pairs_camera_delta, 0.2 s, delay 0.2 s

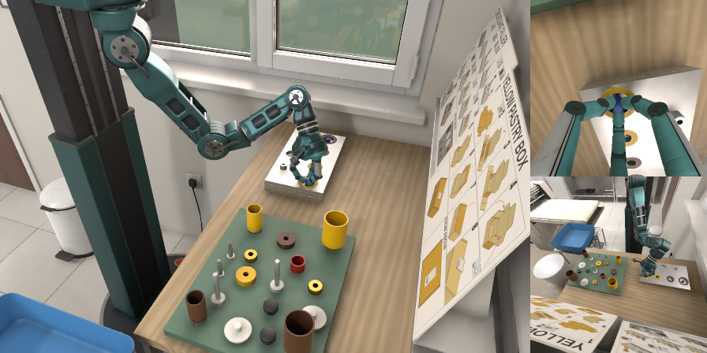R 126 6 1218, 1 79 61, -48 -53 70, 10, tips 0 -14 152, 11 6 152, -12 7 152. Base. Camera 810, -1 -79 -61

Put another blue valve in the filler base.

position x=+0 y=+2 z=+2 rotation rx=+0.0 ry=-0.2 rz=-0.2 grip=-10 thumb thumb_x=+0 thumb_y=+4 thumb_z=-2 index index_x=-5 index_y=-3 index_z=-2 middle middle_x=+4 middle_y=-2 middle_z=-2 | base forward=+0 left=+0 turn_left=+0.0
